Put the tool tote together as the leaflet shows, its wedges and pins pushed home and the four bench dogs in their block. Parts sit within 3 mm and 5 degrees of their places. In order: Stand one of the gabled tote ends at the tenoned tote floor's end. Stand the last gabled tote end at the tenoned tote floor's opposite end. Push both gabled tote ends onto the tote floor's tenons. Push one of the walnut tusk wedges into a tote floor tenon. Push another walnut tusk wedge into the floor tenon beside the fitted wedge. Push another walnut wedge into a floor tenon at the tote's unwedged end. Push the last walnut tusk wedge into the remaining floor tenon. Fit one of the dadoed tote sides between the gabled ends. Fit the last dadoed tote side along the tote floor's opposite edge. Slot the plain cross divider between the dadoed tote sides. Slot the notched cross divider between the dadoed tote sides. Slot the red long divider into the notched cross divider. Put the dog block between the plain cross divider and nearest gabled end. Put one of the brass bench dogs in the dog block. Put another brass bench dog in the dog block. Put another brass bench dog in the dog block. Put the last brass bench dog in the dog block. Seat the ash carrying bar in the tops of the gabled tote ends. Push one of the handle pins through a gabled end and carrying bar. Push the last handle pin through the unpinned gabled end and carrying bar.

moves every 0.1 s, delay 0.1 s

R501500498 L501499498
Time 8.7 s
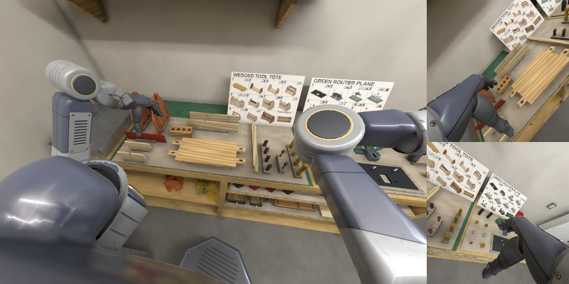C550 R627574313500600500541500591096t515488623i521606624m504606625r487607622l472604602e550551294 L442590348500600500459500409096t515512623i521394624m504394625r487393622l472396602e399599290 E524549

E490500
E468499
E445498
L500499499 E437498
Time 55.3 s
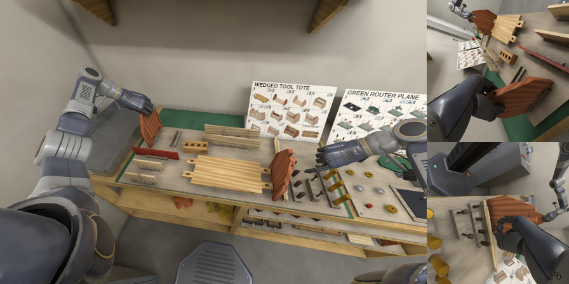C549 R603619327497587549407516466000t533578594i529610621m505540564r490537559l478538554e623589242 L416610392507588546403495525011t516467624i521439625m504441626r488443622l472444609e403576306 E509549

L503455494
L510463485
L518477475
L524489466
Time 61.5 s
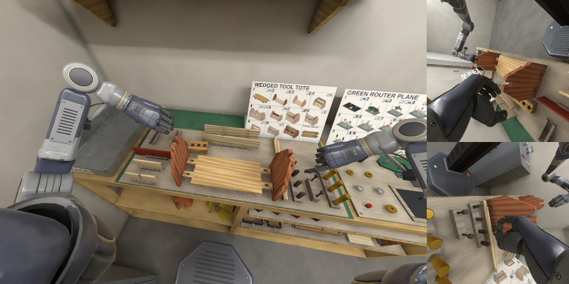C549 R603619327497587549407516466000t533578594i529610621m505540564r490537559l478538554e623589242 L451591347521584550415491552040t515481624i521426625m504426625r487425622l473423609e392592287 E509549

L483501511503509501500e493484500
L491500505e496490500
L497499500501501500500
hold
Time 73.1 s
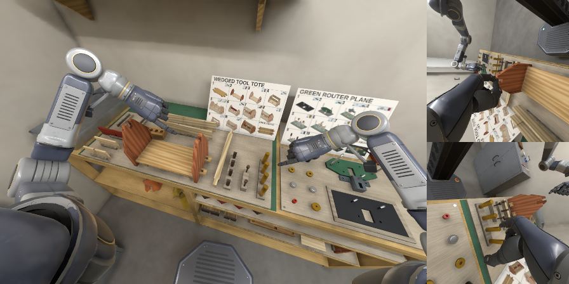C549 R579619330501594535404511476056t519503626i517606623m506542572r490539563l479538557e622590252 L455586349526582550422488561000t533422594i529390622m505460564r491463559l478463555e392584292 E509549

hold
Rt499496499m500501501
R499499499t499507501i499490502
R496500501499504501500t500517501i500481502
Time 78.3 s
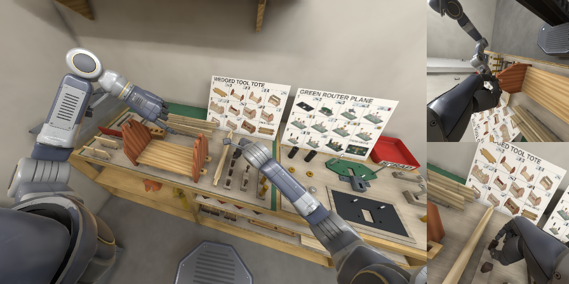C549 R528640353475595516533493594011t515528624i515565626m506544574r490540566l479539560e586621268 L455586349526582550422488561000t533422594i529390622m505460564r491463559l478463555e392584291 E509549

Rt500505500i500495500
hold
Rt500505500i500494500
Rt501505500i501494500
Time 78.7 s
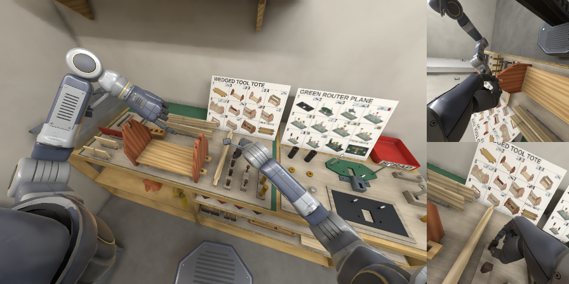C549 R528641353475595516533493594005t515532624i515561626m506544574r490540566l479539560e586621268 L455586349526582550422488561000t533422594i529390622m505460564r491463559l478463555e392584291 E509549

Rt500504500i501494500
Rt500504500i501494500
Rt500503499i500495498
Rt501510497i502490496m500500498r500500498l500500498
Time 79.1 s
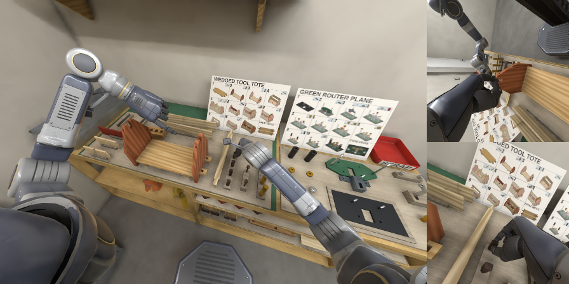C549 R528640353475595516533493594000t515535625i516557627m506544574r490540566l479539560e586621268 L455586349526582550422488561000t533422594i529390622m505460564r491463559l478463555e392584291 E509549

Rt502516494i503484493m500500497r500500497
Rt502518493i503484493m500500497l501500497
Rt502518493i503483493m500500497r500500497
Rt502517494m500500497r500500497l501501497
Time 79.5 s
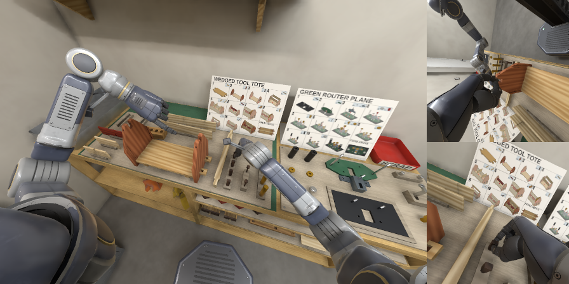C549 R528641353475595516533493594000t515536624i517556625m506544571r490540563l479539557e586621268 L455586349526582550422488561000t533422594i529390622m505460564r491463559l478463555e392584291 E509549

Rm500500497r500500497
Rm500500497r500500497l500500498
Rm500500497r500500497l500500498
R500497499
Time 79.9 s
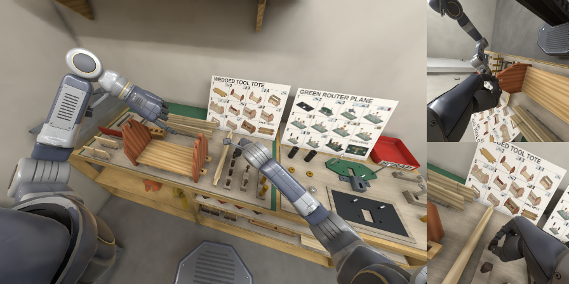C549 R528641353475595516533493594000t516536624i519556626m506544567r490540560l479540554e586621268 L455586349526582550422488561000t533422594i529390622m505460564r491463559l478463555e392584291 E509549

R500488499t502517494m500500497r500501498l500501498
R500476499
R499467498
R496466497502500500500t504517494m500501498r499501499l500501499
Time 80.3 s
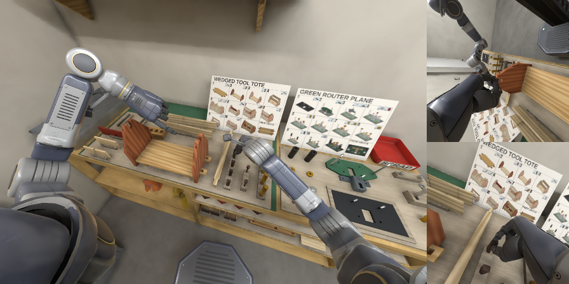C549 R528634353475595516533493594000t515537624i519556626m506544564r491541558l479541552e586620270 L455586349526582550422488561000t533422594i529390622m505460564r491463559l478463555e392584291 E509549

R486478493507500498500e497495510
R474493487511500497500e492504501
R466502483514500497500i500482493r500501499e486511495
R462504481517501497500e482513494
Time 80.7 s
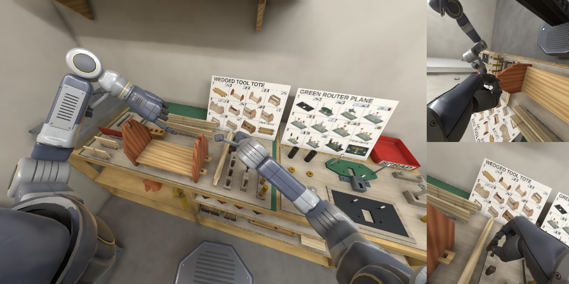C549 R520626350478593528532480593000t515537624i520556626m506545562r490542557l478541551e584618274 L455586349526582550422488561000t533422594i529390622m505460564r491463559l478463555e392584291 E509549

R461505481517501497500e481512496
R464505483516500497500e481509498
R472504486513500498500e485506499
R480502489509500499500t505517494r500501499
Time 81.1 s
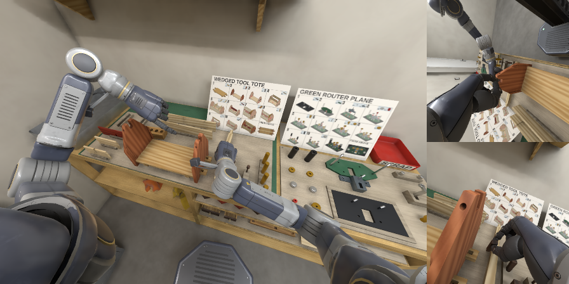C549 R504628343482585550532457585000t515537624i519556626m506545562r490542556l478542551e576623273 L455586349526582550421488561000t533422594i529390622m505460564r491463559l478463555e392584292 E509549

R490501494505500499500
hold
hold
hold
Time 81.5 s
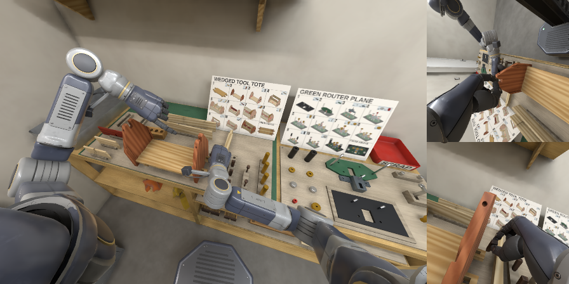C549 R500628342483582555531451582000t516537624i519556626m506545562r490543556l478542551e573624273 L456586349526582550422488561000t533422594i529390622m505460564r491463559l478463555e392584292 E509549

hold
R491502502499501500500
R482504505498502499500
R484504504499502499500t505517494i500482492
R493505501
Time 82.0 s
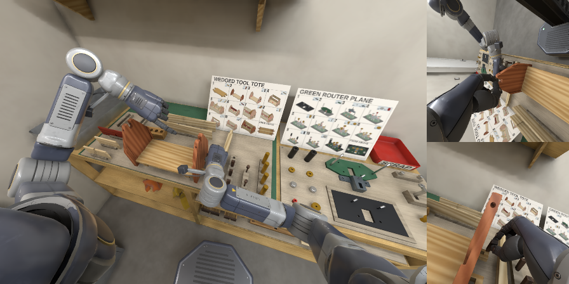C549 R495630343484583554532453582000t516537624i519556626m506545562r490543556l478542551e569623276 L455586349526582550422488561000t533422594i529390622m505460564r491463559l478463555e392584292 E509549

R499504499
R501503498i502484493
R501503498
R500503497
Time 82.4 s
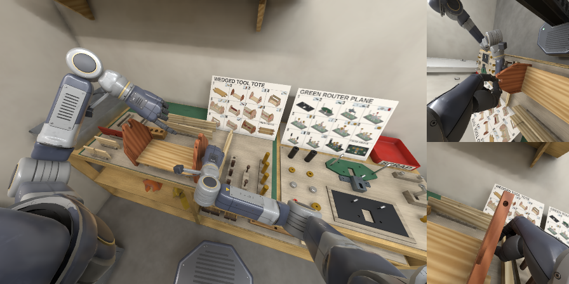C549 R494632344485583554533453582000t520536624i516555626m506545562r490543556l478542551e567623276 L456586349526582550422488561000t533422594i529390622m505460564r491463559l478463555e392584292 E509549

R499502496t500517494
R499501496498500501500
R502499501492500502500
R504497507486499504500e500492511
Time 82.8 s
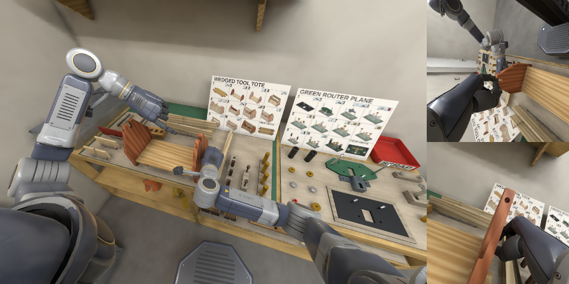C549 R493633343485583553533454582000t520536624i516555625m506545562r490543556l478542551e567623276 L456586349526582550422488561000t533422594i529390622m505460564r491463559l478463555e392584291 E509549

R504497509483499505500e500490514
R504498510482499505500t499518494e498490513
R504499510482499505500e498490513
R504501509484499505500
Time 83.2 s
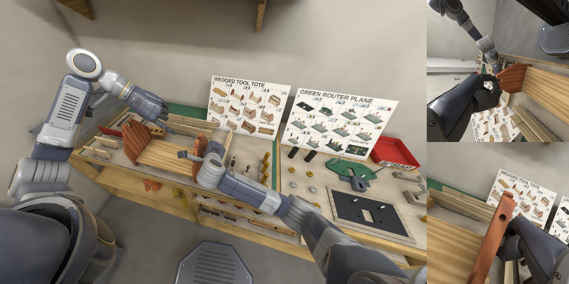C549 R494632346478592532534476591000t519536625i516555625m506545562r490543556l478542551e566620281 L456586349526582550421488561000t533422594i529390622m505460564r491463559l478463555e392584292 E509549

R503504507489500503500
R502508504494500502500t498517493
hold
R502503499
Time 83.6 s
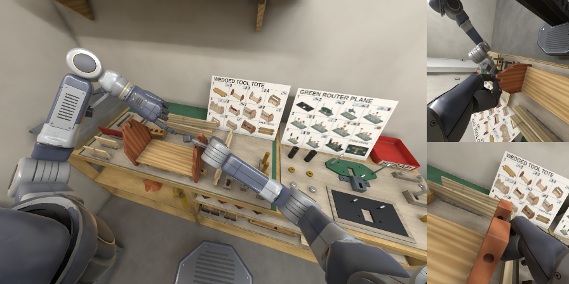C549 R495633349473595516534494594000t519536625i516555625m506545562r490543556l478542551e565617284 L455586349526582550421488561000t533422594i529390622m505460564r491463559l478463555e392584292 E509549

hold
hold
R501495499
R501490499
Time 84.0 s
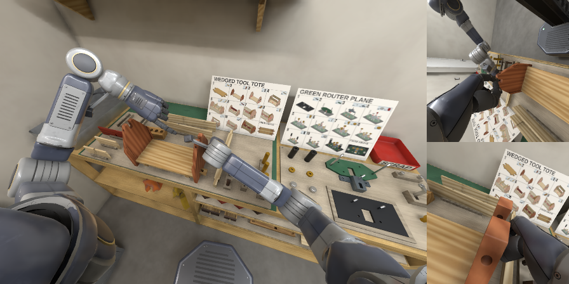C549 R495634349473595515534495594000t517536624i516555625m506545562r490543556l478542551e565617284 L455586349526582550422488561000t533422594i529390622m505460564r491463559l478463555e392584292 E509549

R501486499
R501486499
R507489497
R512493496
